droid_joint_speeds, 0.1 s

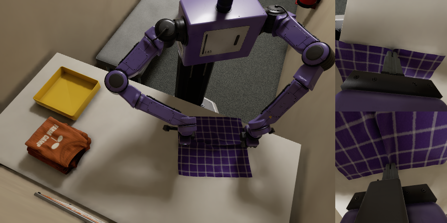R joints 65 59 88 113 -86 -88 7, 421 -227 23, 0 -1 -100, 97 -23 0, 2. L joints 105 9 39 89 -54 -51 -27, 492 74 24, 0 0 -100, 97 -23 0, 2. Torso joints 777. Base. Camera 812 -414 1093, -47 12 -87, 21 98 2

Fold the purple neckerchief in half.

[0.21, 0.09, 0.01, 0.14, 0.26, -0.19, 0.08, 1.00, 0.25, 0.08, 0.05, 0.17, 0.17, -0.14, 0.00, 1.00, 0.001, 0.000, 0.000, 0.00]
